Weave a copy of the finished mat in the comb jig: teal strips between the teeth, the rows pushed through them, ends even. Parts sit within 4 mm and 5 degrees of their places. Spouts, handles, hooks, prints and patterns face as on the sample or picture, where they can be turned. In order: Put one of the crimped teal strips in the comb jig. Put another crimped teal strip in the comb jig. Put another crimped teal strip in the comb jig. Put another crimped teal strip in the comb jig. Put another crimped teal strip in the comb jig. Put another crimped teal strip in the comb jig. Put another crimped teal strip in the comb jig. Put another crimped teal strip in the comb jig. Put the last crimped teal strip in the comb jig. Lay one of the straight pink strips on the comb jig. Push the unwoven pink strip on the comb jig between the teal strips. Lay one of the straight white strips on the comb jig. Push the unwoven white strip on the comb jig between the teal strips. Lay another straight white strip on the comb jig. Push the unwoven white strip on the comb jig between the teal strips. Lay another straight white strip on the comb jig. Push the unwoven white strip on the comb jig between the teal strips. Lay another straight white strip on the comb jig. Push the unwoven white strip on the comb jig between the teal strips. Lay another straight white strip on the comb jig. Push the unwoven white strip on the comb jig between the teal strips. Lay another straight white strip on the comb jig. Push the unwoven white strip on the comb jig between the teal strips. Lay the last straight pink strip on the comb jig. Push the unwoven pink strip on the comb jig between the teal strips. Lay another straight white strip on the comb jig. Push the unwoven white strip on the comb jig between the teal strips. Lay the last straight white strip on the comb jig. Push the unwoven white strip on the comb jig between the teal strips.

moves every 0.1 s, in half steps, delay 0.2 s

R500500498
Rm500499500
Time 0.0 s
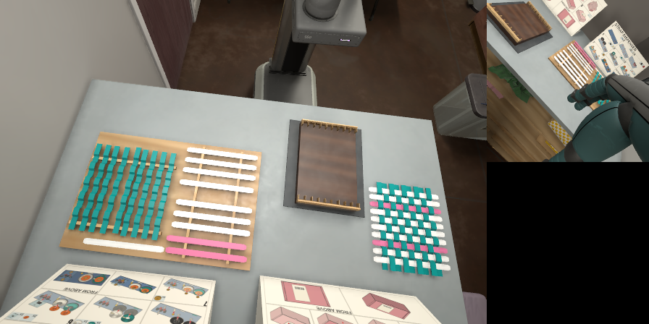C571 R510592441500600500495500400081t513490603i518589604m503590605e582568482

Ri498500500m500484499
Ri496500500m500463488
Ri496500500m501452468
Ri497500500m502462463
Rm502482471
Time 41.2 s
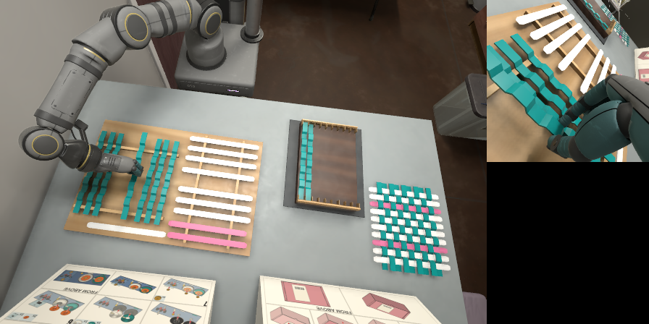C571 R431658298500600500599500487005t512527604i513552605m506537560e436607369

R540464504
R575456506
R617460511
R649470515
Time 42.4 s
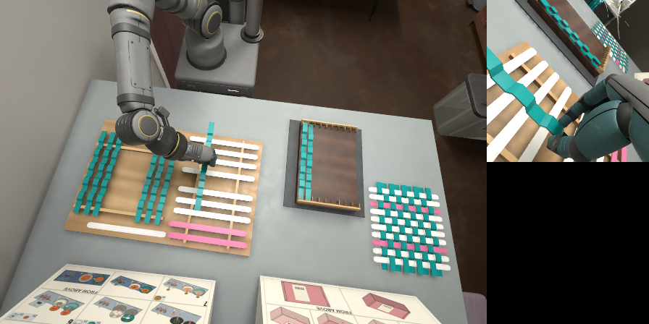C571 R484650303500600500599500487005t512527604i513552605m506537560e450584379

R679500516500500500500
R679498518
R679498518
R679498518
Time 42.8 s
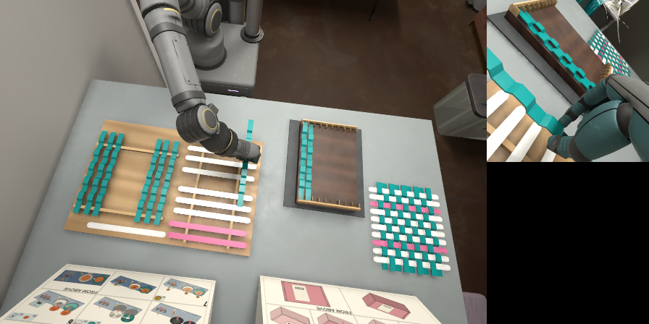C571 R512650306500600500599500486005t512527604i513552605m506537560e459582378

R679502516
R676506515
R661516516
R639524514
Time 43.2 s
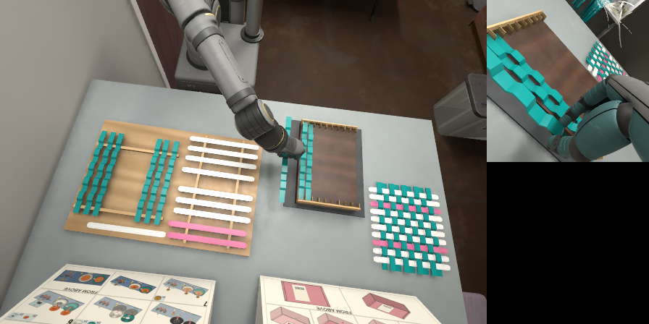C571 R540650309499600501599501486005t512527604i513552605m506537560e470583373

R597532510
R558532506
R528524503
hold
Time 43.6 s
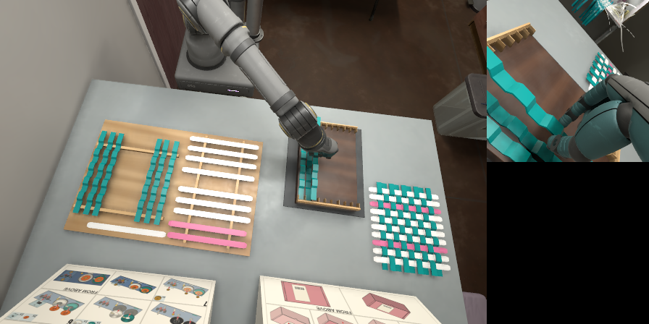C571 R561654311500600501599500486005t512527604i513552605m506537560e482589369

hold
R498500500
R496500499500502500500
hold
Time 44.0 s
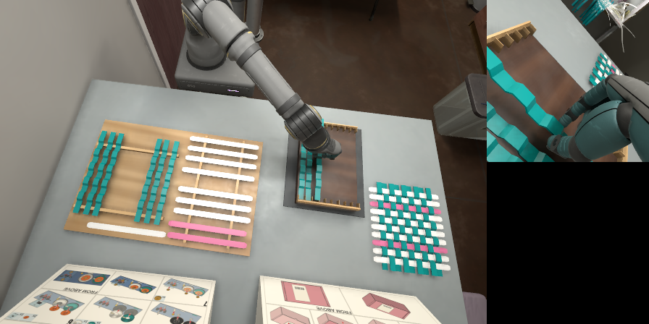C571 R563656312500600500599500486005t512527604i513552605m506537560e485591368

R498498500t501502500i500499500
hold
R498498500
R496504499498500500500
R494512500
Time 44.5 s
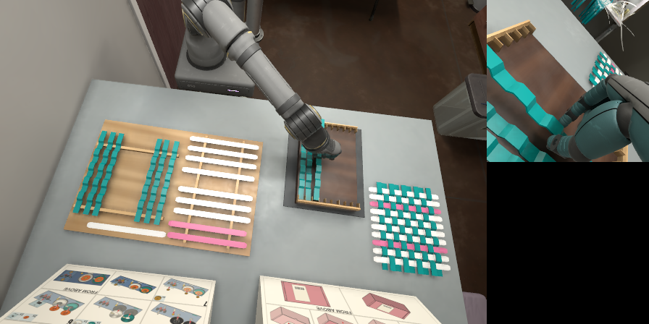C571 R563657311500600500599500486005t513527604i513552605m506537560e485590368

R494518500
R496522501
R496524499
R498522500
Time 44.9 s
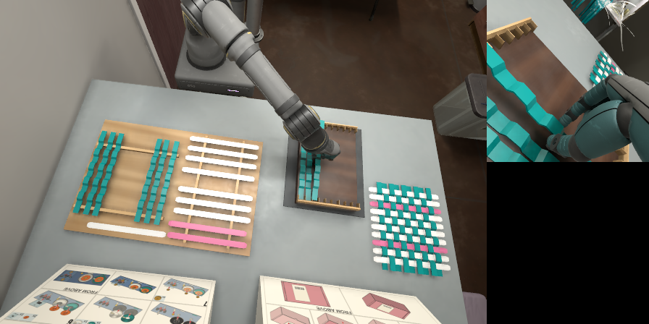C571 R563658311500600500599500486005t513527605i513553605m506537560e484590368

R498516500
Ri500498500
Ri500499500
Rt499504500i500497500m500500502
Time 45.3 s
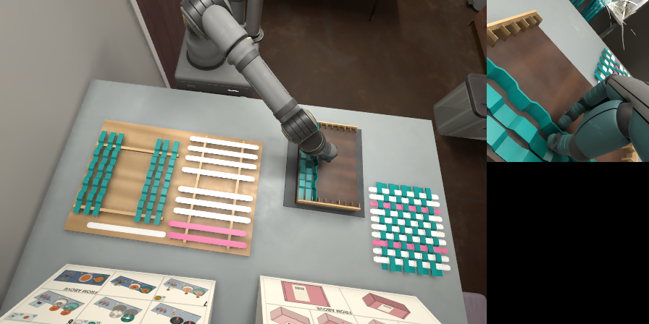C571 R562662311500600500599500485003t513528604i513552605m506537560e484592367

Ri500496500
Rt499504500
Rt500504500i501496500
Rt500504500i500496500
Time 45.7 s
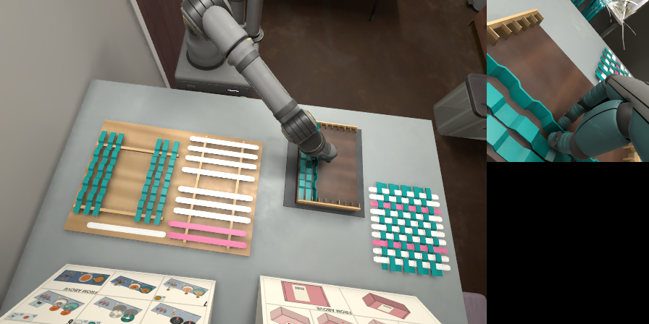C571 R562662311500600500599500485001t513530604i513550605m506536561e484592366

Rt500504500i500496500
R498498501502500509500t500501500i500498500
R498496501504498517500t500501499i500498499m500500499
R500496502505498530500
